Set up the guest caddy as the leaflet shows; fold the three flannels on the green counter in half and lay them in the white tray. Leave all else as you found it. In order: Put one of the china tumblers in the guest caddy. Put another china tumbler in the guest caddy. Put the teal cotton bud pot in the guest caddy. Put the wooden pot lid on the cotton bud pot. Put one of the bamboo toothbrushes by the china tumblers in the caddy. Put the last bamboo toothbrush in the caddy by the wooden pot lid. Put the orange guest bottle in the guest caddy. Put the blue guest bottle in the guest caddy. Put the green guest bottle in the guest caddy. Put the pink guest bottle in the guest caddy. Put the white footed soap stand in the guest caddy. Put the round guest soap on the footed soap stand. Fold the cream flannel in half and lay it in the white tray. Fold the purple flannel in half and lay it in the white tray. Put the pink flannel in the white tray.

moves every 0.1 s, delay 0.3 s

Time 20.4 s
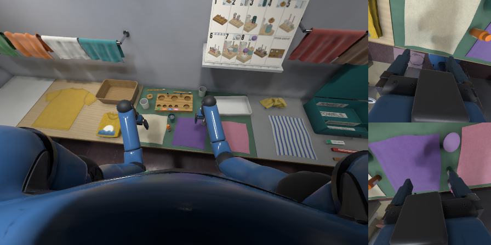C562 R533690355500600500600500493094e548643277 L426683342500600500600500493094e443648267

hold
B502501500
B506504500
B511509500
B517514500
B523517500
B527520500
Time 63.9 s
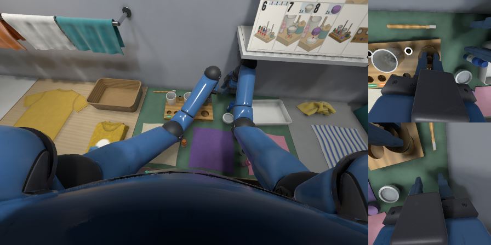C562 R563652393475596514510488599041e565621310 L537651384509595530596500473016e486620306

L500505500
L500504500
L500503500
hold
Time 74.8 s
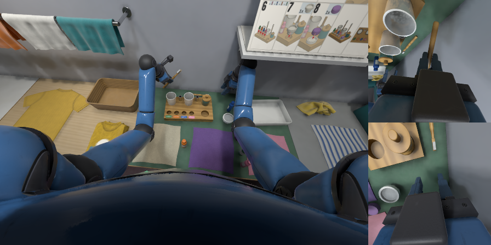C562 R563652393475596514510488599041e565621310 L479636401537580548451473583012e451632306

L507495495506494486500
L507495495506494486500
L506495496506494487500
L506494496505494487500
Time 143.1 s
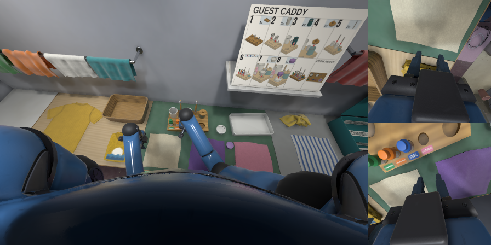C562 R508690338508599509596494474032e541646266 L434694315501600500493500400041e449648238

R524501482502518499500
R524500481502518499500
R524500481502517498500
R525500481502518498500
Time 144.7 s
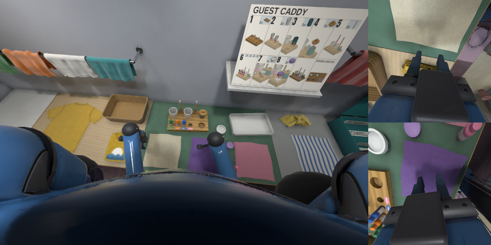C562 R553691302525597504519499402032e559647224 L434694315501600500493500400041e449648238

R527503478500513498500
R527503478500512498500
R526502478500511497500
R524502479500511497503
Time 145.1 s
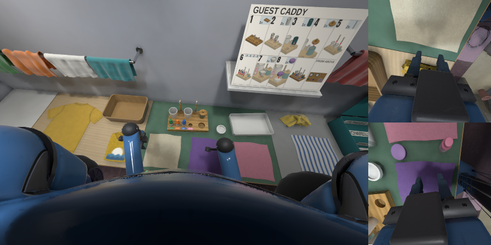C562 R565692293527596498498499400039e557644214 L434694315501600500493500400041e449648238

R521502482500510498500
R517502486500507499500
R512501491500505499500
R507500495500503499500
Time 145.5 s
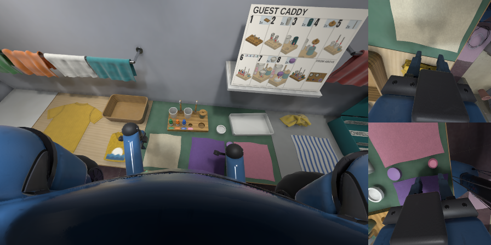C562 R574693284529595494482500402042e552642209 L434694315501600500493500400041e449648238

R503500497
hold
hold
hold
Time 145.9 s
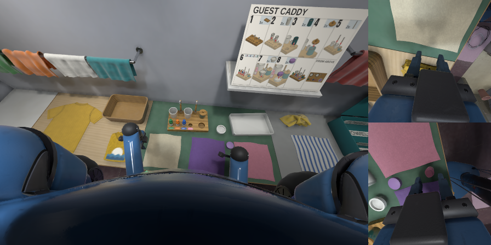C562 R579693281530595492476500403042e546641207 L434694315501600500493500400041e449648238

R501502500
R503505500500501500497
R504508500
R505511499500500499500
R506513499500500499497
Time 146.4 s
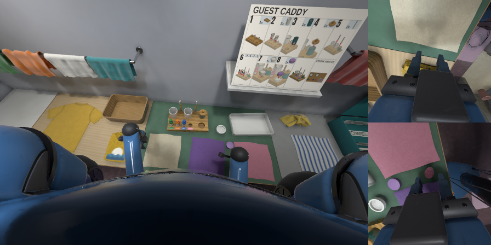C562 R580694280530595492475500403042e546641207 L434694315501600500493500400041e449648238

R506513499500500500497
R505509499
R503506499
hold
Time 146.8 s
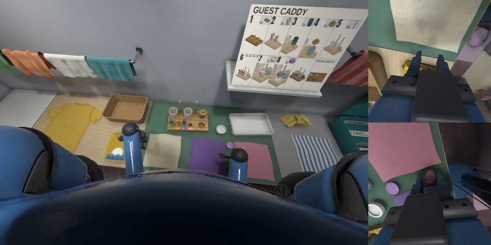C562 R582700280530595492475500403036e544641208 L434694315501600500493500400041e449648238

hold
R500500500500500500493
hold
R500500500500500500493
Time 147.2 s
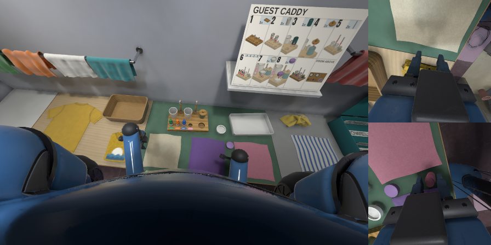C562 R583702280530595492475500403036e543641208 L434694315501600500493500400041e449648238

hold
R500499499500500500493
hold
R500500500
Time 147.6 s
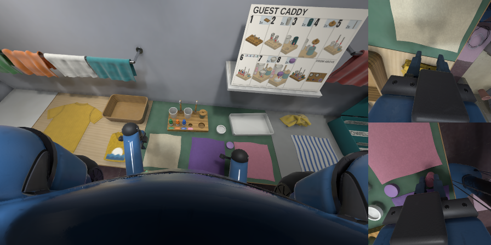C562 R583702280530595492475500403022e543641208 L434694315501600500493500400041e449648238

hold
R500500500500500500493
R500499500500500500504
hold
R500500500
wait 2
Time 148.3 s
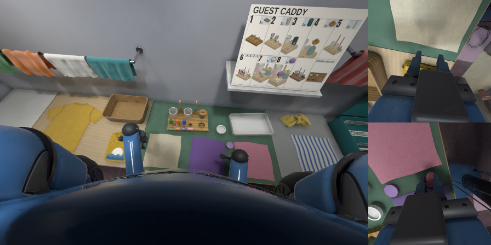C562 R583702280530595492475500403020e543641208 L434694315501600500493500400041e449648238

hold
R500497501
R499493503
R497488506
R495484509500499500500
R491485513500495500500
R488489516500491500500
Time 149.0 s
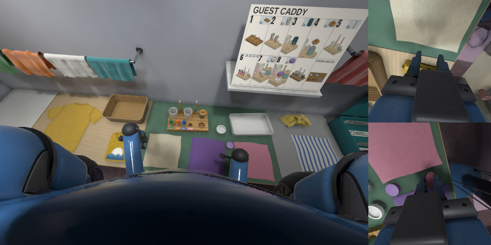C562 R582699281530595492475500403020e544642209 L434694315501600500493500400041e449648238

R485494518500486500500
R482496521500483500500
R480497522500482500500
R480498522500481500500
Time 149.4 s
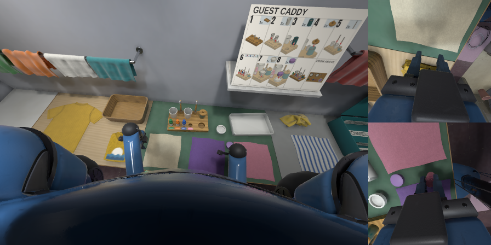C562 R577694288531595496489500401020e550643211 L434694315501600500493500400041e449648238

R480499522500481501500
R480498522500482501500
R480498523500482500500
R479498522500481500500
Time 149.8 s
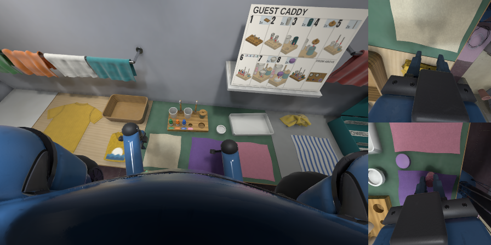C562 R569693297532595504514500401020e555644214 L434694315501600500493500400041e449648238

R479498522500481501500
R480498522500482501500
R479497522500482500500
R479498521500481500500
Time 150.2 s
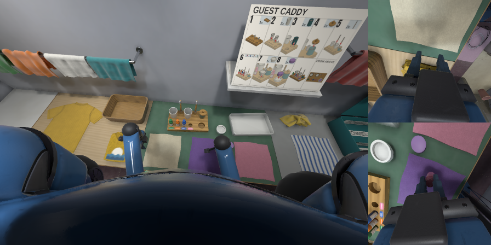C562 R559692308528595514545499411020e558647222 L434694315501600500493500400041e449648238

R479498521500481500500
R479497522500482500500
R479497522500482501500
R479498521500481501500
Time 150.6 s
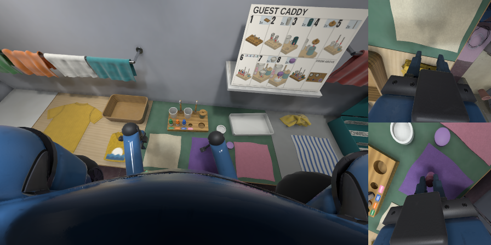C562 R551691316524595520566499425020e558648228 L434694315501600500493500400041e449648238

R479498521500481500500
R479498522501482500500
R479498521500482500500
R479497521500481500500
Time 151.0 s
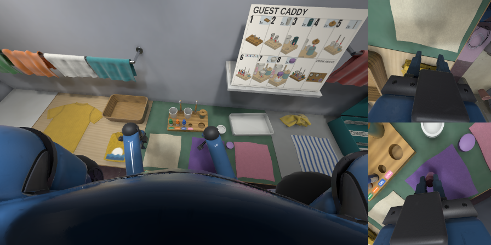C562 R540690328517595527587499450020e556649238 L434694315501600500493500400041e449648238

R478497521500481501500
R479498520500482501500
R479498520500482500500
R479498521500482500500
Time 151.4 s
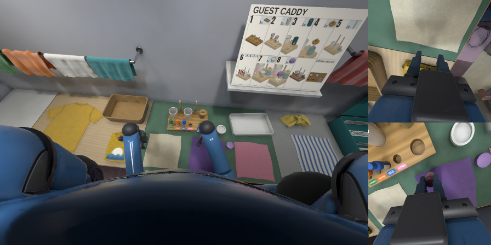C562 R532690336509595530596499473020e554649244 L434694315501600500493500400041e449648238

R479498522500482500500
R481498522500483500500
R482498524500484500500
R483499525500484501500
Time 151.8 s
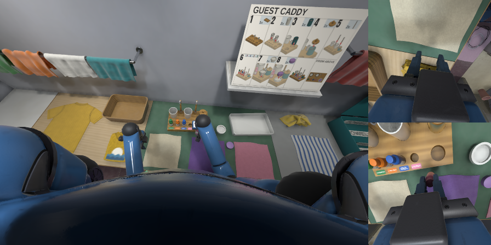C562 R521689347499595531600499505020e550649255 L434694315501600500493500400041e449648238

R486499524500486501500
R489499521501489500500
R492501515501492500500
R495503510500495500500
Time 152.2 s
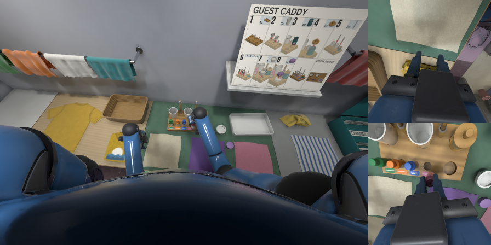C562 R515689356492595530596500526020e547647263 L434694315501600500493500400041e449648238

R498505505
R499505501500499500500
R500503499
R500501499
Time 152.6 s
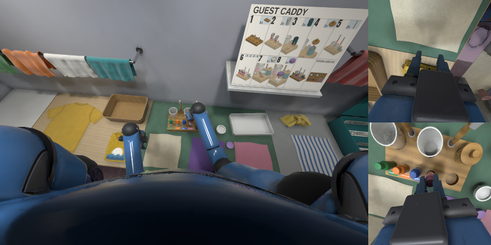C562 R511690362489595529593499536020e544645270 L434694315501600500493500400041e449648238

hold
hold
R500501501
R499503501
R500505501
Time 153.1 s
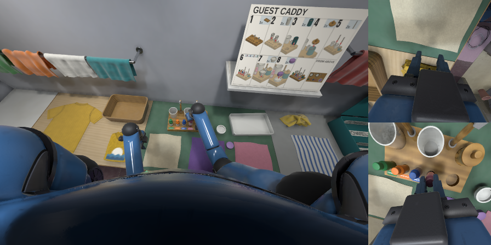C562 R511691362489595529593499537020e544645271 L434694315501600500493500400041e449648238

R500506500
R500507500
R500507500
R500507500
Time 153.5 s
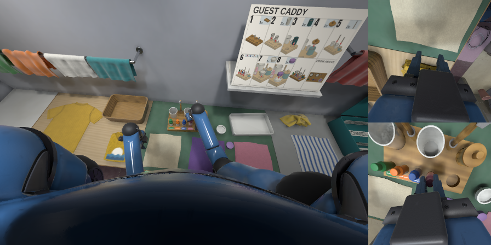C562 R511693363489595529593499537020e544645271 L434694315501600500493500400041e449648238

R500507500
R500506499
R500505499
hold
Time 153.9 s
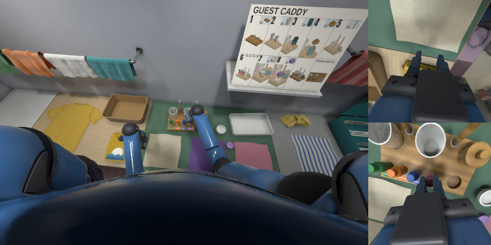C562 R511697363489595529593499537020e544645271 L434694315501600500493500400041e449648238

R500501500
hold
hold
R500501500500500500512
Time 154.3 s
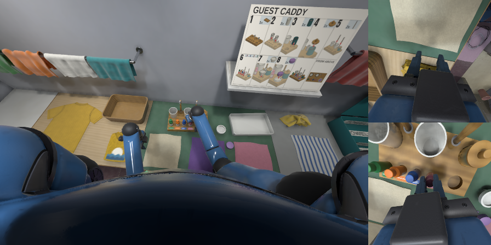C562 R511698363489595529593499537020e544645271 L434694315501600500493500400041e449648238

hold
hold
hold
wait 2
R500498500
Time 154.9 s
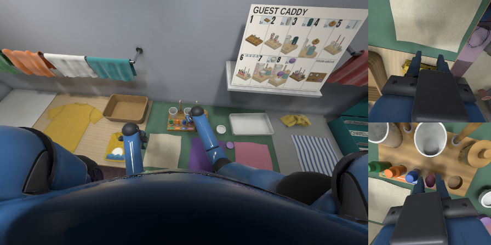C562 R511698363489595529593499537032e544645270 L434694315501600500493500400041e449648238

R501495499
R501490497
R502485495
R504483495500500500503
R507485495
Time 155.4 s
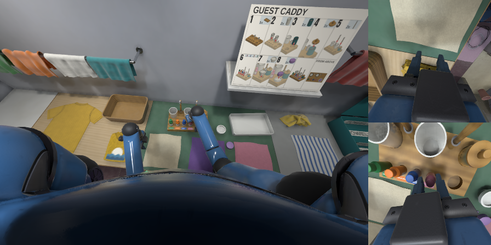C562 R511697363489595529593499537032e545645270 L434694315501600500493500400041e449648238

R512491494500500500507
R518497494
R525500494500500500507
R531502493
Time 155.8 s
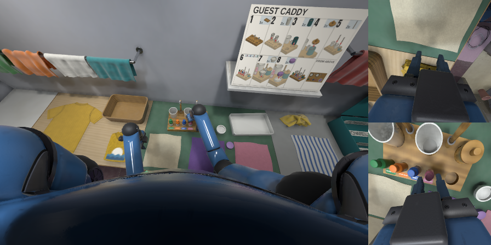C562 R514690360489595530593499537039e546646268 L434694315501600500493500400041e449648238

R537504492500500500509
R541505490
R543504490500500500508
R544504490
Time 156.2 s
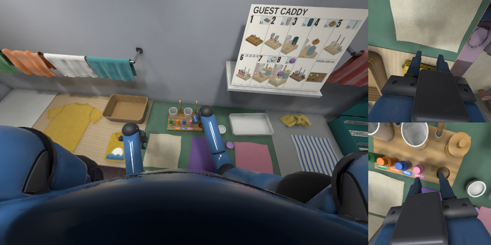C562 R524690358489595530593499537046e549647264 L434694315501600500493500400041e449648238

R542506491500500499508
R538508493
R534510494499501500507
R531512496
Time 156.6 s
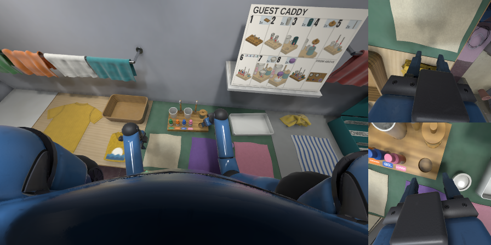C562 R543692353488595529593500537063e553649257 L434694315501600500493500400041e449648238

R528514498500501499506
R526516498
R524515498500501500505
R520512499
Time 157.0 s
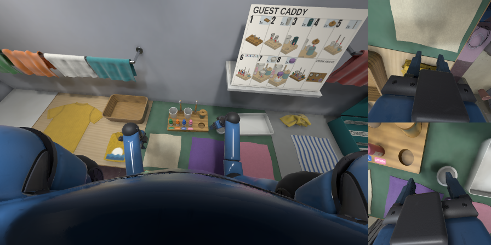C562 R560698351488595529593500537084e555649255 L434694315501600500493500400041e449648238

R515509500
R510506500
R505503499
hold
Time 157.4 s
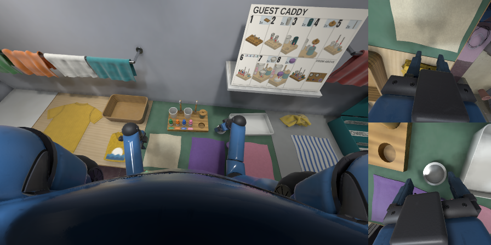C562 R569703350489595529593500536089e556649255 L434694315501600500493500400041e449648238

R500500500
R500500500
hold
hold
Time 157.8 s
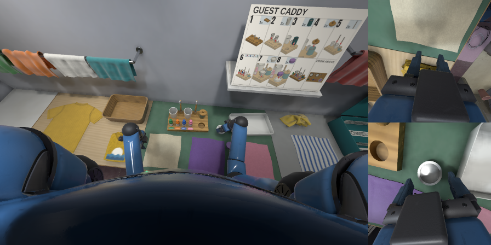C562 R572705350489595529593500536089e557649256 L434694315501600500493500400041e449648238

R500502501
R499506502
R498510503
R498514504500500500497
R499515505
R499515505
